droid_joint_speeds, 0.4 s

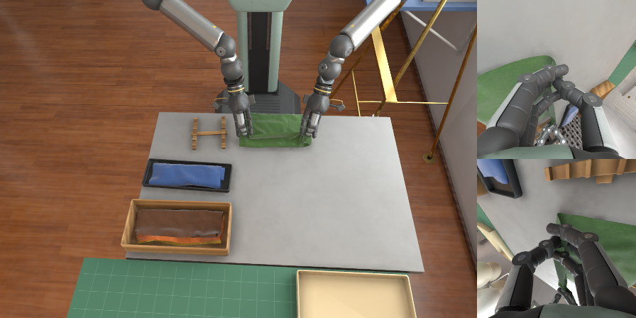R joints 107 21 -120 97 -45 -16 -20, 674 -40 835, 55 19 -81, -83 0 -56, 0, tips 0 -2 143, 23 -5 143, 0 12 150, -23 -8 143. L joints 108 46 -122 104 -38 -13 -40, 672 192 838, 55 -23 -80, 82 -1 57, 0, tips 0 3 143, 23 8 143, 0 -10 150, -23 7 143. Torso joints 606. Base. Camera 1456 16 1870, -54 -6 -84, -5 100 -4

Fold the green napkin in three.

[0.01, 0.00, -0.09, 0.22, 0.05, -0.31, 0.13, 1.00, 0.000, 0.000, 0.000, 0.000, 0.000, 0.000, 0.000, 0.000, 0.000, 0.000, 0.000, 0.000, -0.03, 0.10, -0.04, 0.28, 0.06, -0.37, 0.02, 1.00, 0.000, 0.000, 0.000, 0.000, 0.000, 0.000, 0.000, 0.000, 0.000, 0.000, 0.000, 0.000, -0.004, 0.000, 0.000, 0.000]
